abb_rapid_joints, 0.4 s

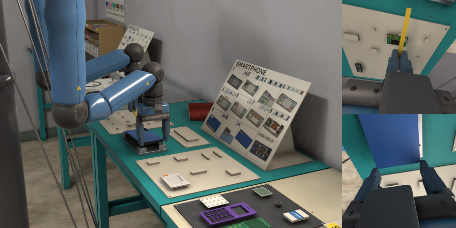R joints -22 -10 116 0 -107 -68, 349 -107 50, 0 0 -100, 100 0 0, 79. L joints -14 -6 117 -11 -113 -80, 376 179 77, 0 17 -98, -100 0 0, 6. Torso joints 702. Base. Camera -170 -1396 585, 39 87 -31, 91 -41 0
T_ROB_R: MoveAbsJ [-22.2,-9.7,116.2,-0.2,-106.7,-67.9], vmax, fine, tool0;
T_ROB_R: g_MoveTo 79.0;
T_ROB_L: MoveAbsJ [-14.3,-6.5,117.5,-10.6,-113.2,-79.8], vmax, fine, tool0;
T_ROB_L: g_MoveTo 5.7;
Set_torso [702.3];
Set_base [0.0,0.0,0.0];

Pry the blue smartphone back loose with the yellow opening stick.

T_ROB_R: MoveAbsJ [-22.7,-9.5,115.9,-0.3,-106.6,-67.3], vmax, fine, tool0;
T_ROB_R: g_MoveTo 74.2;
T_ROB_L: MoveAbsJ [-14.3,-6.5,117.4,-10.7,-113.1,-79.8], vmax, fine, tool0;
T_ROB_L: g_MoveTo 0.0;
Set_base [0.0,-0.1,0.0];
